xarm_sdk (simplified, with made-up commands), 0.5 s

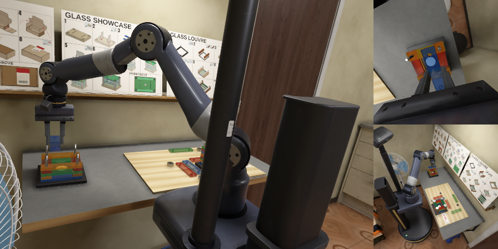R 470 402 135, 0 0 -100, 8 100 0, 29. Base. Camera -428 488 463, 80 -54 -26, -52 -84 14
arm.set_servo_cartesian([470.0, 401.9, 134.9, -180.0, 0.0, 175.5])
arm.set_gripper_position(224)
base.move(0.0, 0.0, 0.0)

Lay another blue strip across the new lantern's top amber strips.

arm.set_servo_cartesian([471.0, 428.6, 124.9, -180.3, 0.1, 175.5])
arm.set_gripper_position(147)
base.move(0.1, 0.0, 0.0)
